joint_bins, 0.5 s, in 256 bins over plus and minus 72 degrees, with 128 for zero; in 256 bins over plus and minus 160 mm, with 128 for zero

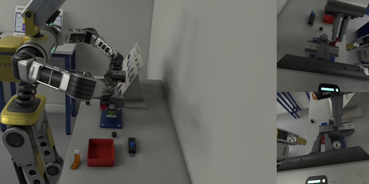R joints 93 41 -115 117 119 -25 133, 350 12 140, -8 76 -64, 99 11 0, 14. L joints 76 54 -91 111 -65 43 -52, 399 59 148, -1 -77 -64, -100 2 0, 0. Torso joints 471. Base. Camera 391 -1369 821, 8 90 -42, 100 -5 8

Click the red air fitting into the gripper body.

127 128 129 127 129 127 126 0 128 128 128 128 128 128 128 0 128 128 128 128
